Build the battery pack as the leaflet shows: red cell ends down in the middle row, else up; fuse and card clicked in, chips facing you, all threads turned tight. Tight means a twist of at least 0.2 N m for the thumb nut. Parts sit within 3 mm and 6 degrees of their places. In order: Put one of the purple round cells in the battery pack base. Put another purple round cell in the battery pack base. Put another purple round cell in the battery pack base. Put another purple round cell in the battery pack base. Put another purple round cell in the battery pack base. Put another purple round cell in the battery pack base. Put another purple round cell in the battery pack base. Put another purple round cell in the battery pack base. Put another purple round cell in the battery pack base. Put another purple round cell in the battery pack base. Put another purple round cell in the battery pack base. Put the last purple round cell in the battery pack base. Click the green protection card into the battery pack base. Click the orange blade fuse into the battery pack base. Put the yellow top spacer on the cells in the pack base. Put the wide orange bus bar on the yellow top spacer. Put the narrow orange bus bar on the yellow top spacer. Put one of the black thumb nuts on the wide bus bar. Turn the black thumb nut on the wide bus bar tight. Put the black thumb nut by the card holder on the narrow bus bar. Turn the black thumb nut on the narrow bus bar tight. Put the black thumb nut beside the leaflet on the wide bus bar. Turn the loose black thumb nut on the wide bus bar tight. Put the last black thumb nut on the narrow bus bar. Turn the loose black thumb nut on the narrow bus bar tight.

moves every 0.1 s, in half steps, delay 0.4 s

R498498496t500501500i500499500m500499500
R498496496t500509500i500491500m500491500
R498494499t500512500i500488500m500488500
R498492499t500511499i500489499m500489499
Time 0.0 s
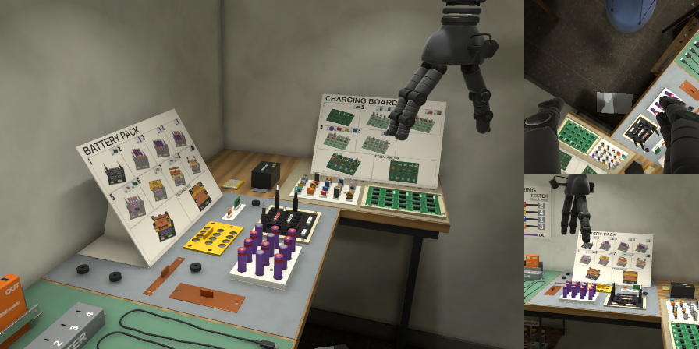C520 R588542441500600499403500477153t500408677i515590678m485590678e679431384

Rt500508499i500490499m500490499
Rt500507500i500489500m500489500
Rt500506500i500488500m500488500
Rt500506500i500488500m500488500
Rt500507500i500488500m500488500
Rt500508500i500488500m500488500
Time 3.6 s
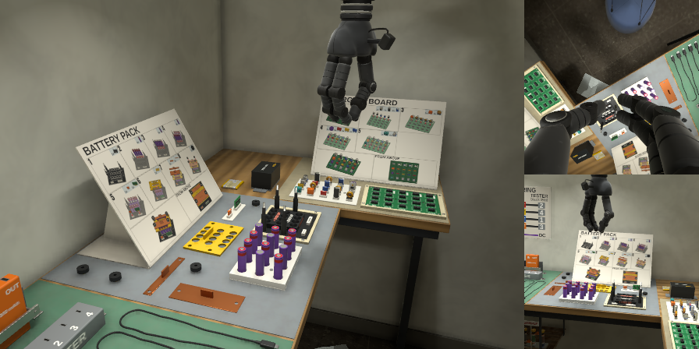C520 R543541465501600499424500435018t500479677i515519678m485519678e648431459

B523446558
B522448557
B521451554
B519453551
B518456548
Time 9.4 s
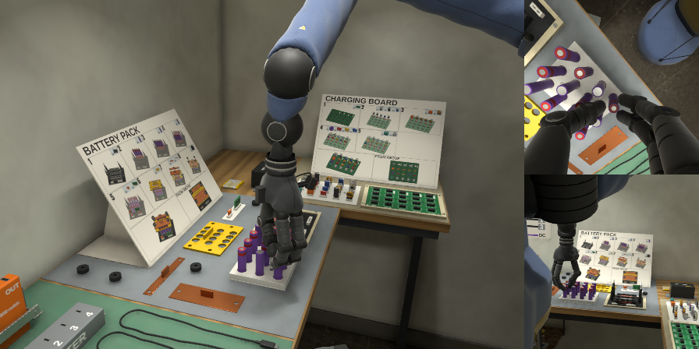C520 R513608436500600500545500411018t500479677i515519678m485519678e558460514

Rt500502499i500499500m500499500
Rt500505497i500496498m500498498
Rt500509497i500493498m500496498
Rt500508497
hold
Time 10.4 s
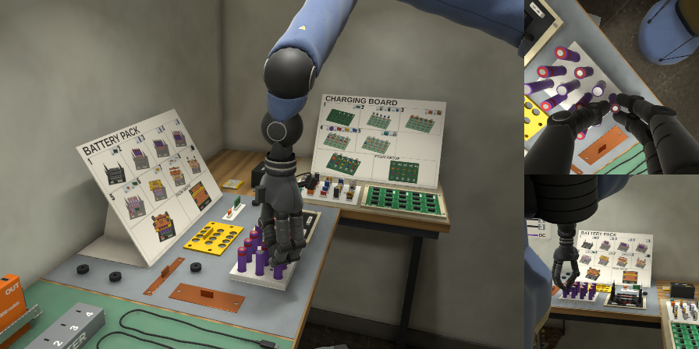C520 R513608436500600500545500411005t500487677i515515678m485513678e558460514

R503474497
R501452498m500496499
R501424498e529456506
R502418507500494500500t500508497e538448508
R501432524500486500500i500491497m500495498
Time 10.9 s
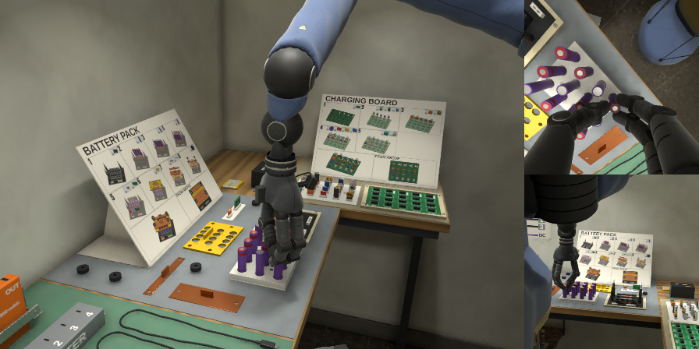C520 R513607436500600500545500411005t500487676i515515678m485513677e559459514

R498456546500474500500t500509496
R497478566501464498500e543512549
R497490578501458498500e544530560
R497496578500458500500
R497492576502458501500e544520547
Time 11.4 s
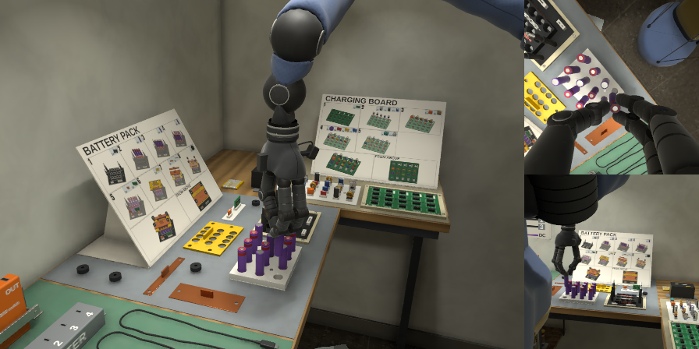C520 R513590440499600499551500414005t500487676i515515678m485512677e569448518

R497490576503458500500e544532550
R498492577503456500500
R497494578502458501500
R496492577502458501500e543516536
R497492578502456501500e543532542
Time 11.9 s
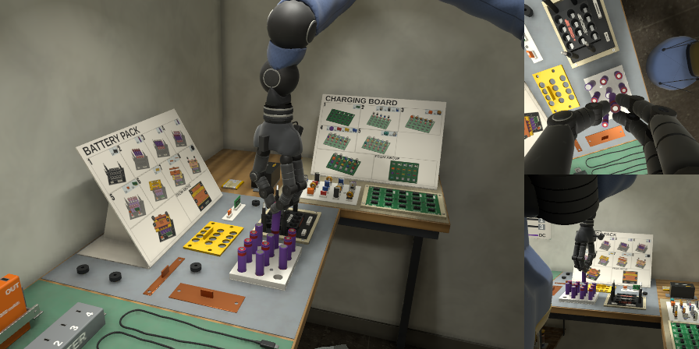C520 R511588461500600499580499440004t500487676i515515678m485512677e581455533

R497492578503456500500e540526536
R499492580503458500500e538512526
R498496571502460501500e531504518
R498508561502466501500
R499528541503476500500
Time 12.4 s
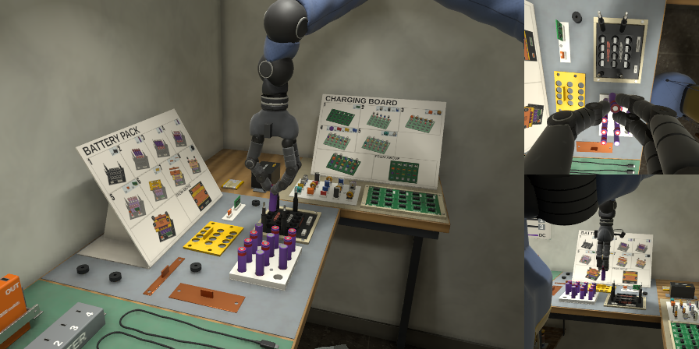C520 R510587482500600499597500476004t500487676i515515678m485512677e593460543

R500552521503486500500e494552516
R499556504e492566519
R502544501
R501522498
R502506494
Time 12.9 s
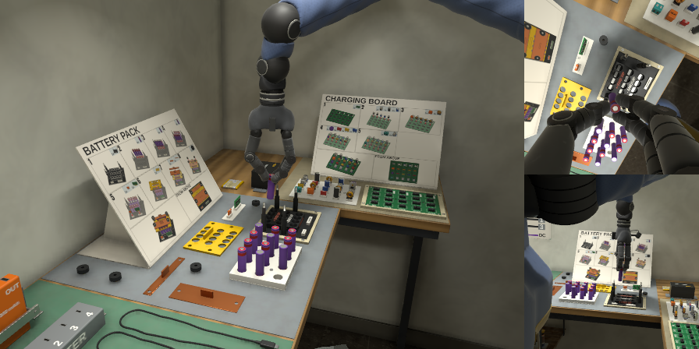C520 R509591498501600499600499505004t500487676i515515678m485512677e597464547

Rt500508497i500490496
hold
hold
hold
R501496498
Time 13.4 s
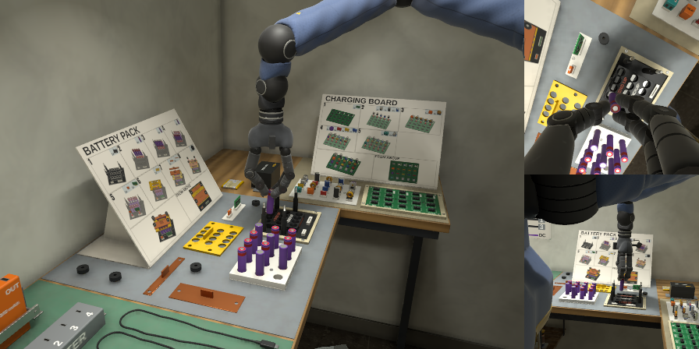C520 R509599499500600500600500507004t500487676i515515678m485512677e596470548

hold
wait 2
R494504495500500497500
R486512491501500493500
R486518491
R492518494503500497500
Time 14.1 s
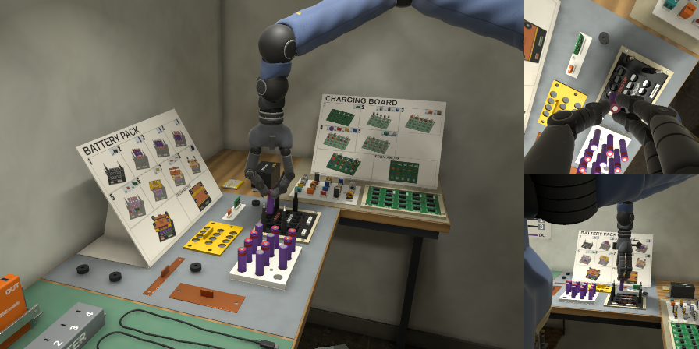C520 R509599499500600500600500506004t500487676i515515678m485512677e596470548

R500518497501500498500
R503516497
R501514498
R500510497
R500506497
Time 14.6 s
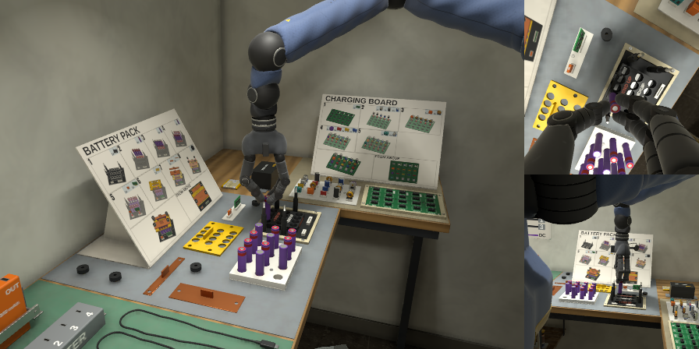C520 R507604498504600501600496506004t500487676i515515678m485512677e590472545

hold
hold
hold
Rt500504498i500495498m500498499
Rt500501500i500499500m500499500
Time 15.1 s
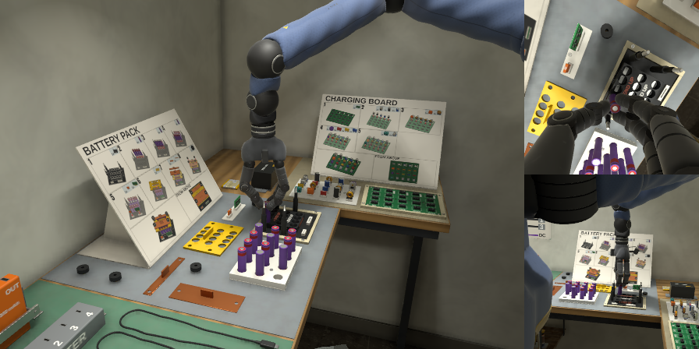C520 R507607498504600501600496506004t500487676i515515678m485512677e589474545

Rt500498500i500502500m500502500
Rt500497500i500503500m500503500
R503496497t500496500i500504500m500504500
Rt500495500i500504500m500506500
Rt500496500
Rt500497500i500500499m500503501
Ri500499500
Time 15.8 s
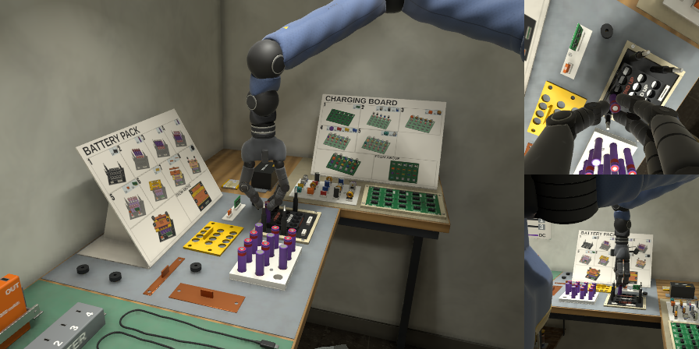C520 R507607498504600501600496506009t500484677i515518678m485514677e589474545

hold
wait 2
R501490498
R503476497
R506458487e507478498
R513442469500498500500e509466495
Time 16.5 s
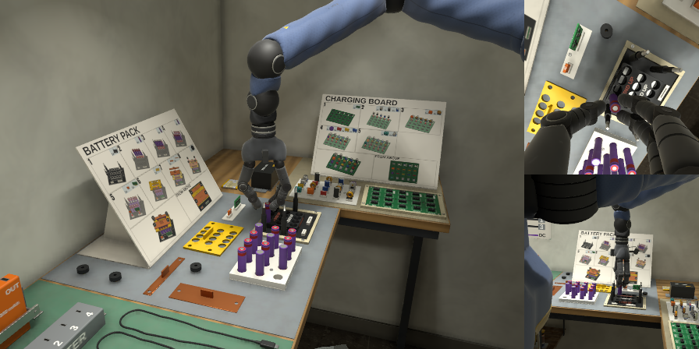C520 R507607498504600501600496506018t500479677i515520678m485520678e589474545

R522446445500494503500
R531472422500490503500
R537496409500490503500
R537508403499490502500
R536512407499490502500e472506487
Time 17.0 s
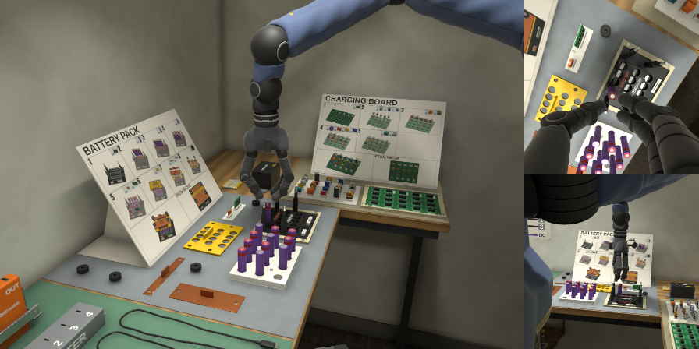C520 R509597492503600501600497508018t500479677i515520678m485520678e591468545

R532510418497490503500e473502483
R527506437497492503500
R519502456
R511500475
R505500488498498499500
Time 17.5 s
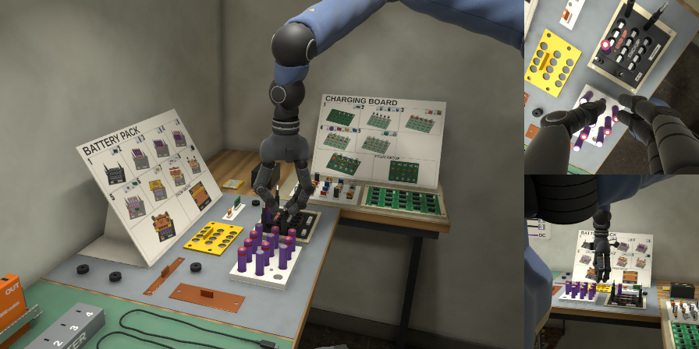C520 R519599469500600501598500518018t500479677i515520678m485520678e585467540

hold
R501498498500500500500
hold
hold
hold
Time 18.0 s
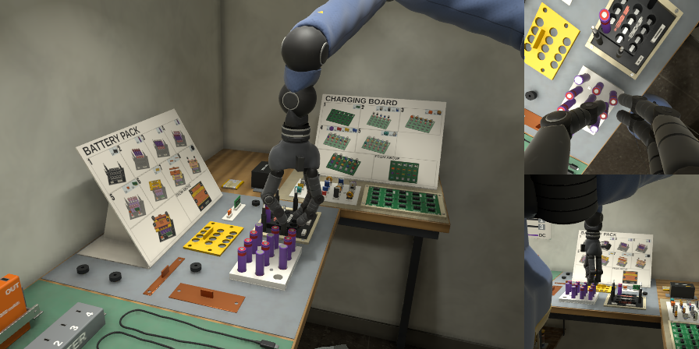C520 R521600463500600500598500520018t500479677i515520678m485520678e583468539

hold
R501506496
R502518494
R503528497
R503532497
R503524497
R503516497
R501506498
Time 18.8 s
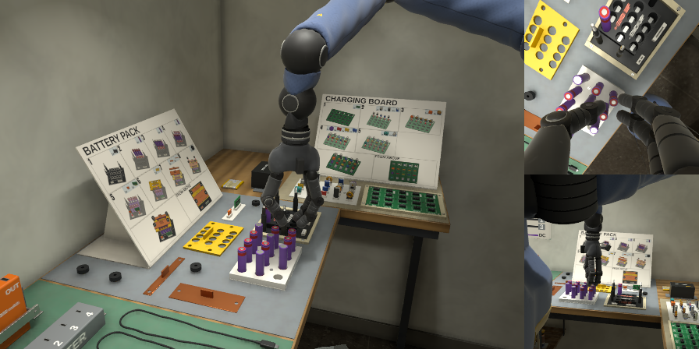C520 R521603462500600500598500520018t500479677i515520678m485520678e581470539

hold
hold
hold
hold
Rt500506500i500495500m500495500
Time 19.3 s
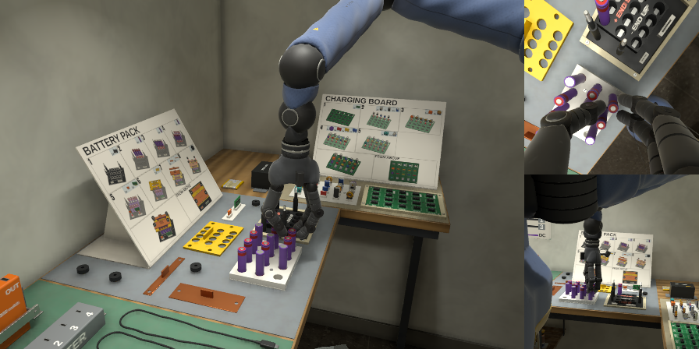C520 R522608462500600500598500520018t500479677i515520678m485520678e580473539

hold
Rt500506500i500494500m500494500
Rt500506500i500494500m500494500
Rt500501500i500494500m500499500
Rt500500499i500494499
Rt500503499i500497499m500497499
Rt500508497i500496498m500494498
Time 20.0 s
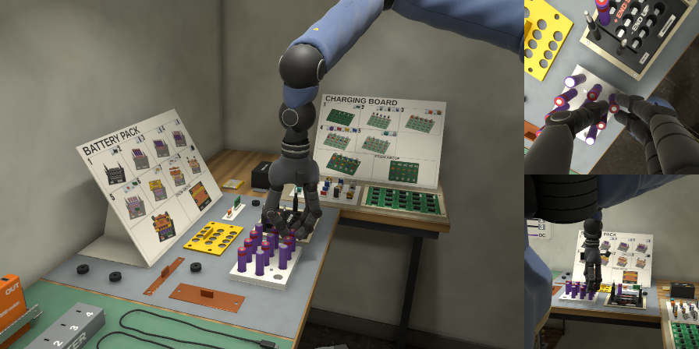C520 R521608462500600500598500520007t500485677i515514679m485515679e580473539

Rt500511496i500495497m500493497
Ri500494497
hold
hold
hold
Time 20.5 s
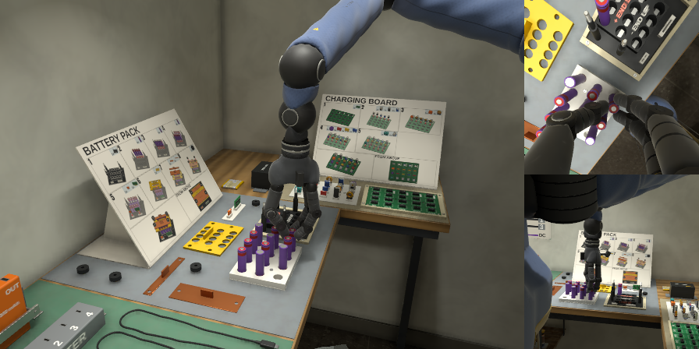C520 R521608462500600500598500520005t500486677i515512679m485513678e580473539

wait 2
R500496497
R500488497
R503474497
R502452501e517470501
R499424507
R495414525500502500500
R489424554500504500500t500509497i500493498m500493498
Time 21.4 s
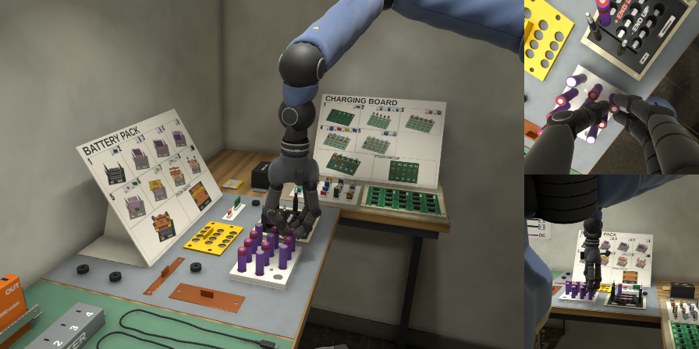C520 R521606462500600500598500520004t500486677i515512678m485513678e581472539

R483444580501506498500t500510496i500492497m500492497e555482525
R477462593501508498500t500511496e552488525
R476474597501508498500i500491497m500491497
R476478600501508498500
R477492593502506501500
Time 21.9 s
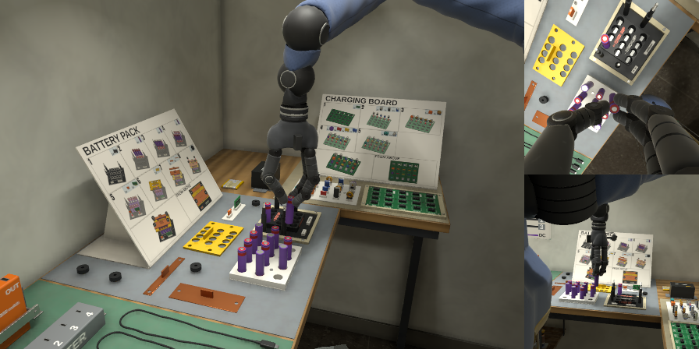C520 R519588473499600500598501517004t500487677i515512679m485513678e593463543

R480514583502506501500i500491496e520518517
R486540561
R492560532
R497564510
R500544500
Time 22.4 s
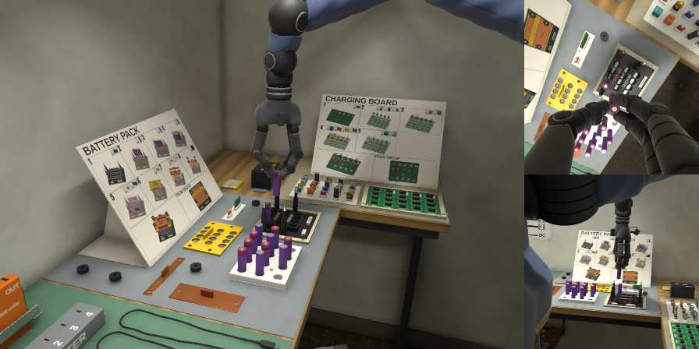C520 R512586499500600499599500511004t500487677i515512679m485513678e602464549

R503522497502502501500
hold
hold
hold
hold
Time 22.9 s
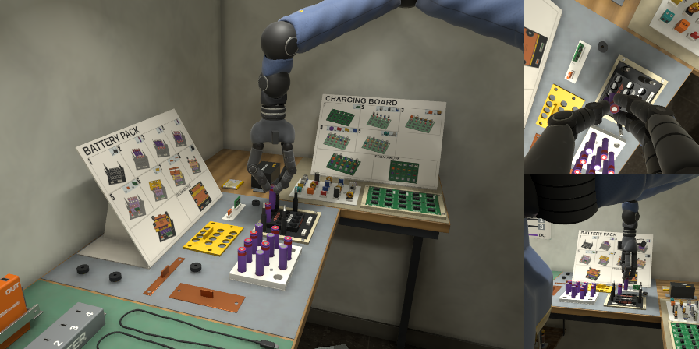C520 R511599504500600500600500510004t500487677i515512678m485513678e600471550

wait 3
R494506495501500498500
R487514494501500496500
R487518494499500494500e466508485
R493518496e481506492
R500516497
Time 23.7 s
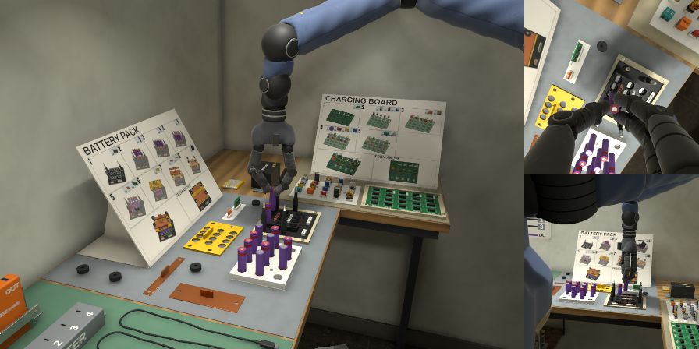C520 R511599504500600500600500510004t500487677i515512678m485513678e599472550

R504514498
R503514497
R500514497
hold
hold
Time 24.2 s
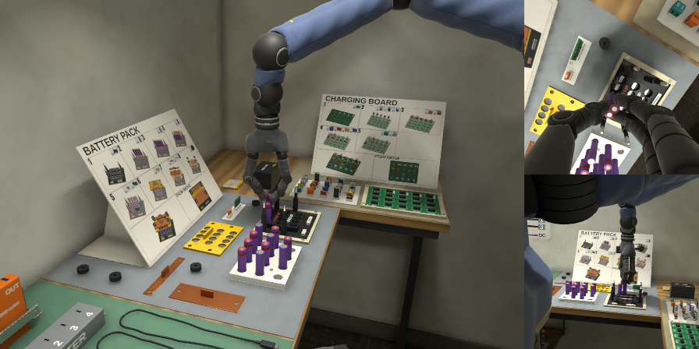C520 R509605503503600500600497510004t500487677i515512678m485513678e595473548

hold
hold
hold
hold
hold
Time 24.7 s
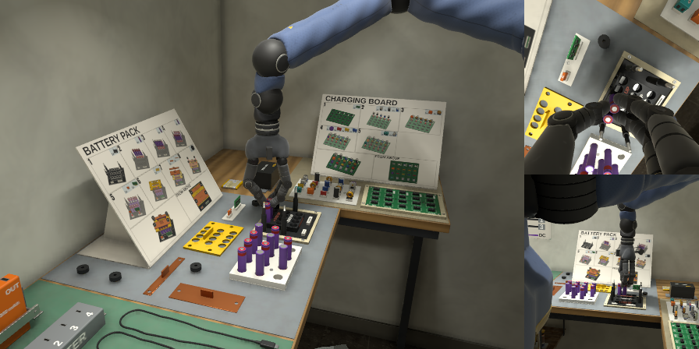C520 R509607503503600500599497510004t500487677i515512678m485513678e594474548

hold
R501496498
hold
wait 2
Rt500505498i500496499m500495499
Rt500501500i500499500m500499500
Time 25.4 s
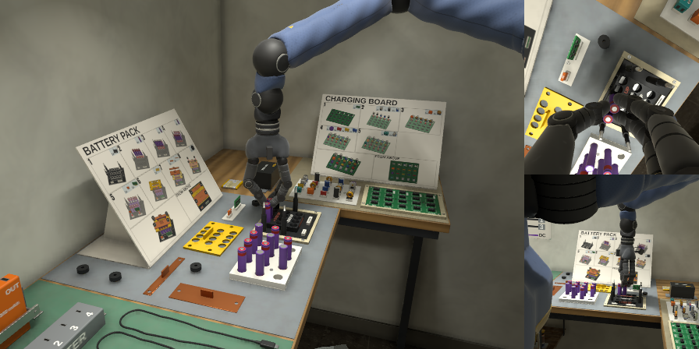C520 R509607503503600500600497510004t500487677i515512678m485513678e594474548

Rt500498500i500501500m500501500
Rt500497500i500503500m500503500
Rt500496499i500504499m500504499
Rt500494499i500507499m500507499
Ri500507499m500506499
Rm500505500
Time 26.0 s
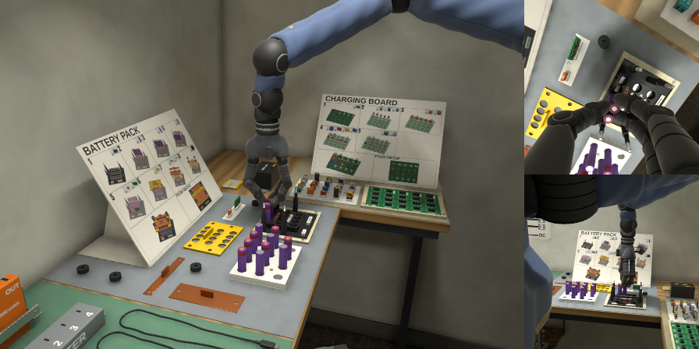C520 R509607503503600500600497510007t500485677i515513679m485514679e594474548

Ri500502500m500501500
Ri500499500m500499500
Rt500501500m500498500
hold
R501490496
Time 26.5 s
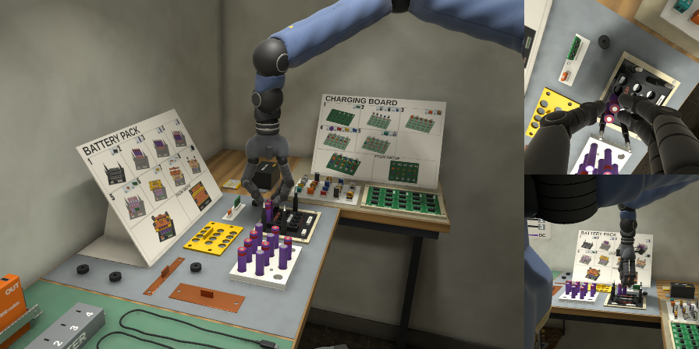C520 R509607503503600500600497510021t500479676i515521678m485522678e594474548

R501478496
R503462481500498500500
R506452455500496500500
R508456428502494501500
R508472410502494501500e470482477
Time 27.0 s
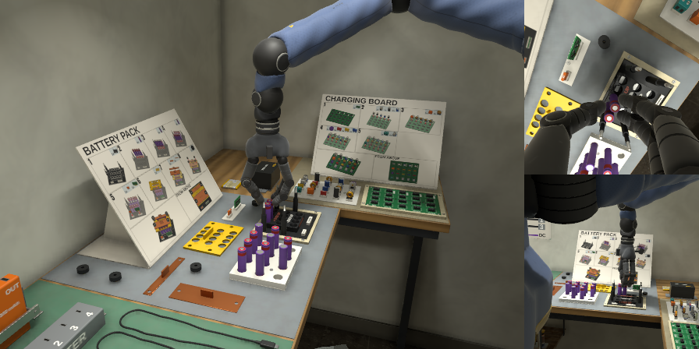C520 R508605503503600500600497510018t500479676i515520678m485520678e594473548

R507486401500492503500e461486472
R508492397499492502500e458492473
R510496404499492502500e458498473
R508500416499494502500
R507504435499494502500
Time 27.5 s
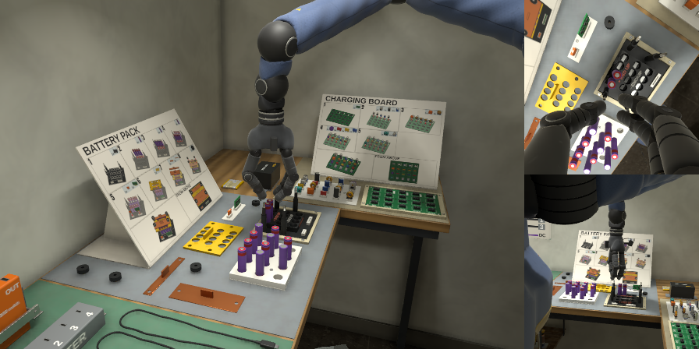C520 R510597487501600501599499514018t500479676i515520678m485520678e591469545

R505512463
R503512481
hold
hold
hold
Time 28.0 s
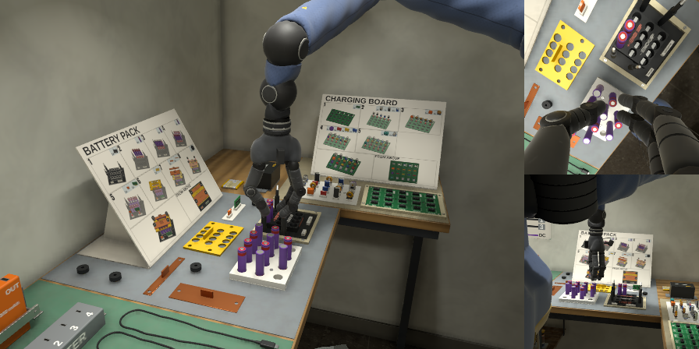C520 R512598466500600501598500520018t500479676i515520678m485520678e580467537

hold
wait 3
R501508498
R501520498
R501530498
R500530497
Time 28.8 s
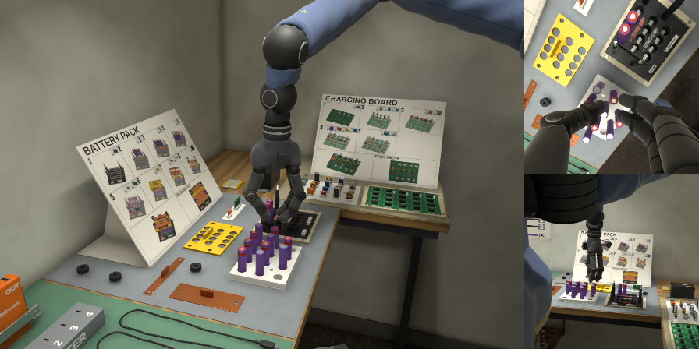C520 R512599465500600500598500520018t500479676i515520678m485520678e579468537

R503524497
R503516497
Re497504497
R501500498
hold
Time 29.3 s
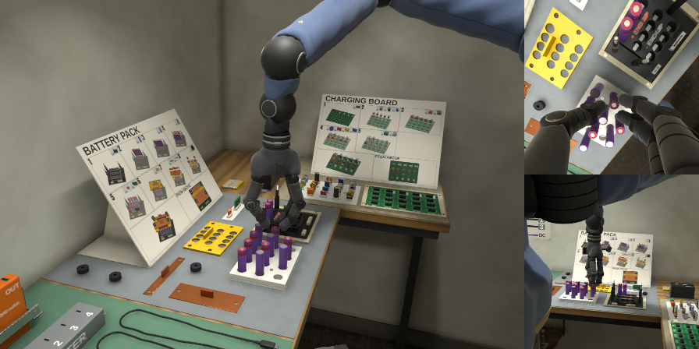C520 R511606465500600500598500520018t500479676i515520678m485520678e577473537

hold
Rt500504500i500496500m500495500
hold
Rt500504500i500496500m500495500
Rt500504500i500496500m500495500
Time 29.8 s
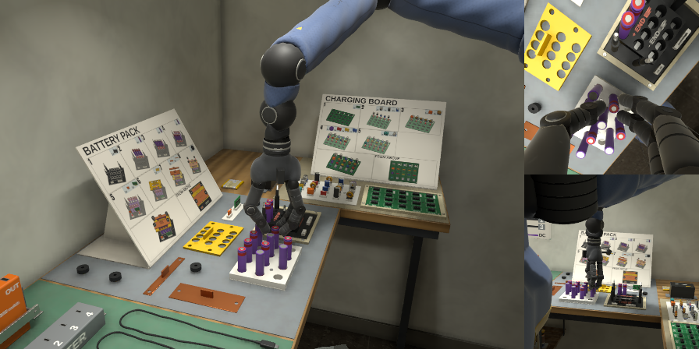C520 R512608465500600500598500520018t500479676i515520678m485520678e577473537

Rt500504500i500496500m500495500
Rt500499500i500496500m500500499
Rt500499500i500495500m500501500
Ri500495500
Ri500495500
Rt500501500i500499500m500499500
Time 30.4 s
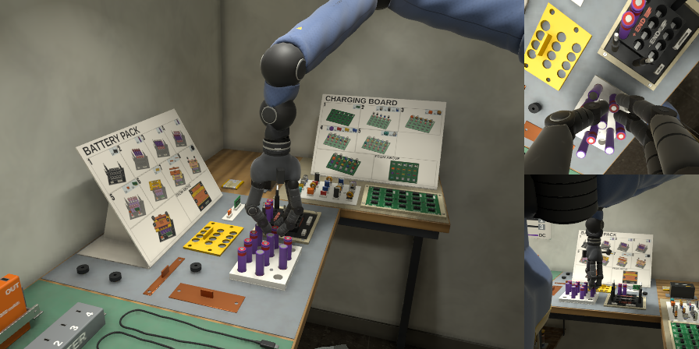C520 R512608465500600500598500520008t500485677i515515678m485514678e577473537

Rt500505498i500497498m500496498
Rt500509497i500494497m500494498
Rt500511495i500492496m500493497
Rt500506498i500495498m500496499
Ri500494498m500495499
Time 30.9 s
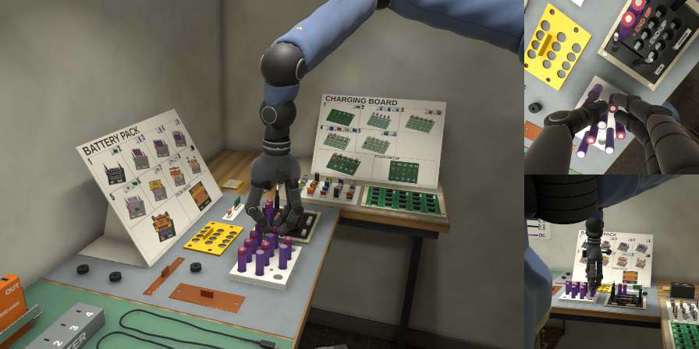C520 R512608465500600500598500520008t500483677i515512679m485515678e577473537

hold
Rt500506498
hold
hold
hold
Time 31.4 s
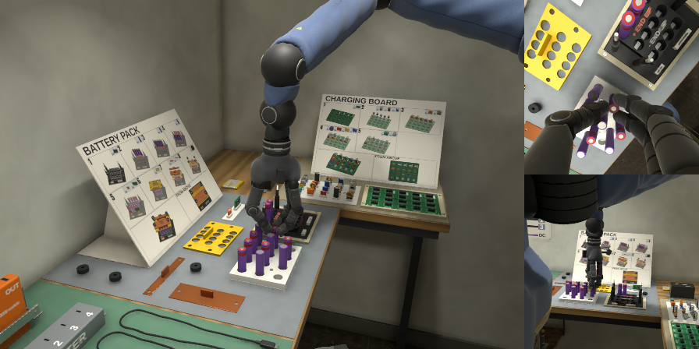C520 R512608465500600500598500520005t500485676i515511678m485513678e577473537

R501490498
R501476498
R502456504
R503436515
R504436542500504500500
R504450573500506500500e558480530
R506464593501506498500t500508497m500495498e563488534
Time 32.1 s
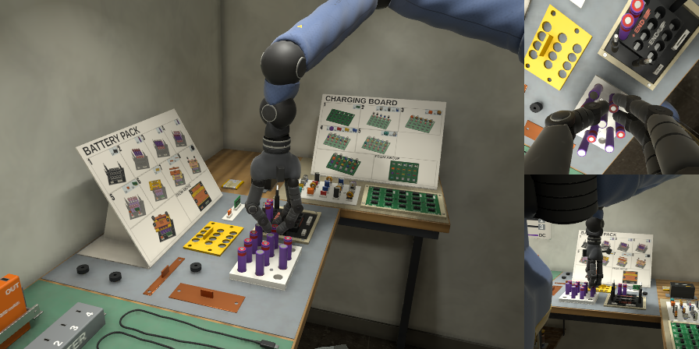C520 R511605466500600500598500520005t500485677i515511678m485513678e579470537

R503468599501506498500t500506497i500495498m500496498e561494533
R502470601500508500500e561500533
R503470599500508500500
R505478590503506500500t500506498
R504492573503506500500
